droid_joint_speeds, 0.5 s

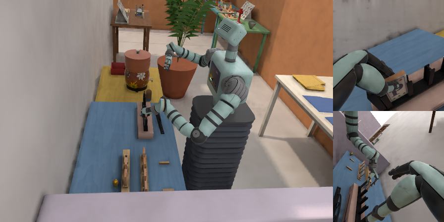R joints -10 58 25 118 150 -88 -31, 314 -316 322, 18 50 -85, 28 80 53, 81, tips 13 -10 103, 18 89 104, 3 90 105. L joints 35 25 -47 101 42 -69 89, 474 -8 139, -1 -50 -86, -100 4 -2, 6, tips 13 -28 104, 17 -46 106, 4 -46 106. Torso joints 365. Base. Camera 595 1384 1113, -15 -82 -55, -99 12 9

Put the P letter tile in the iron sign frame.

[0.00, 0.00, 0.00, 0.00, 0.00, 0.00, 0.00, 0.00, 0.000, 0.000, 0.000, 0.000, 0.000, 0.000, 0.000, 0.000, 0.000, -0.02, -0.01, -0.02, -0.04, -0.05, 0.06, -0.03, 1.00, -0.002, 0.003, 0.002, 0.000, 0.000, 0.000, 0.000, 0.000, 0.000, 0.000, 0.000, 0.000, 0.000]
